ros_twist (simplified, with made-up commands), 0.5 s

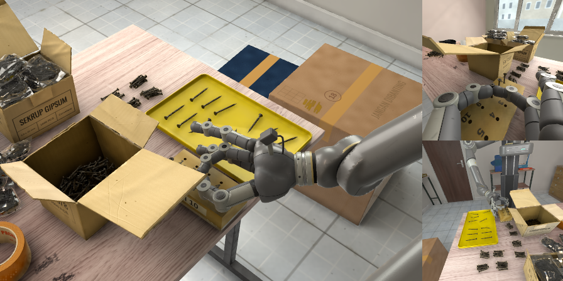R 549 -48 821, 65 73 -22, 75 -67 -1, 0, tips 0 -12 158, 30 98 175, 0 9 160, -30 94 176. Camera 107 292 1487, 54 -44 -72, -61 -79 4

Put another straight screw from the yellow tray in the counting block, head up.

twist: {linear: {x: -0.001, y: 0.001, z: -0.013}, angular: {x: -0.02, y: 0.01, z: 0.00}}
gripper: {position: 0.000}
thumb: {thumb_x: 0.000, thumb_y: 0.000, thumb_z: 0.000}
index: {index_x: 0.000, index_y: 0.000, index_z: 0.000}
middle: {middle_x: 0.000, middle_y: 0.000, middle_z: 0.000}
ring: {ring_x: 0.000, ring_y: 0.000, ring_z: 0.000}
